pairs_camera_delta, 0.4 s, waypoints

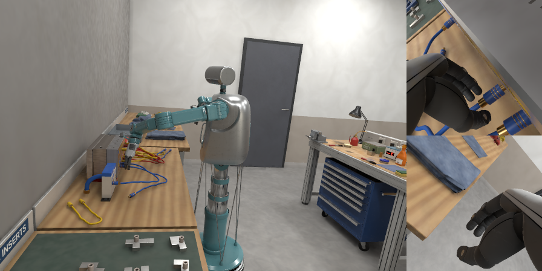R -60 -108 2294, -8 97 21, -21 -23 95, 28, tips 15 25 124, 21 69 125, 4 68 125. L -450 181 1583, -24 91 34, -13 -37 92, 27, tips 15 -26 124, 21 -68 125, 4 -68 125. Base. Camera 633, 8 -97 -22

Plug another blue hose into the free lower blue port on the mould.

R: position x=+0 y=+0 z=+0 thumb thumb_x=+0 thumb_y=+0 thumb_z=+0 index index_x=+0 index_y=+0 index_z=+0 middle middle_x=+0 middle_y=+0 middle_z=+0 | L: position x=+0 y=+0 z=+0 rotation rx=+0.1 ry=-0.1 rz=-0.2 grip=-8 thumb thumb_x=+0 thumb_y=-4 thumb_z=+0 index index_x=+0 index_y=+4 index_z=+0 middle middle_x=+0 middle_y=+4 middle_z=+0
